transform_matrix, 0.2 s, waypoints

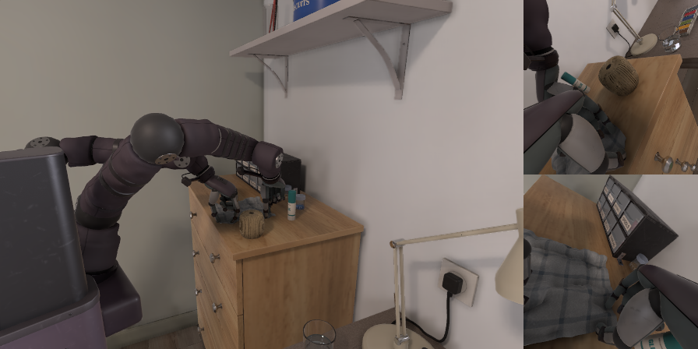R -64 -691 16, 3 2 -100, 62 -79 0, 13, tips 15 21 140, 15 63 141, 7 35 80, -9 33 70, -22 32 62. L -17 -544 16, 9 -8 -99, 71 71 0, 13, tips 15 -21 140, 15 -63 141, 7 -35 80, -9 -32 70, -22 -32 62. Camera -785 -61 410, 74 -62 -26, -64 -77 0
right matrix: 0.787 0.616 0.032 -0.064 0.615 -0.788 0.025 -0.691 0.040 0.000 -0.999 0.016; gripper: 0.013; thumb: 0.015 0.021 0.140; index: 0.015 0.063 0.141; middle: 0.007 0.035 0.080; ring: -0.009 0.033 0.070; little: -0.022 0.032 0.062
left matrix: -0.702 0.706 0.089 -0.017 0.701 0.708 -0.084 -0.544 -0.122 0.004 -0.992 0.016; gripper: 0.013; thumb: 0.015 -0.021 0.140; index: 0.015 -0.063 0.141; middle: 0.007 -0.035 0.080; ring: -0.009 -0.032 0.070; little: -0.022 -0.032 0.062

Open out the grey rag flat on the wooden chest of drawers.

right matrix: 0.787 0.616 0.032 -0.063 0.615 -0.788 0.025 -0.693 0.041 0.000 -0.999 0.016
left matrix: -0.703 0.706 0.091 -0.017 0.701 0.708 -0.083 -0.544 -0.123 0.005 -0.992 0.015; gripper: 0.014; index: 0.014 -0.064 0.141
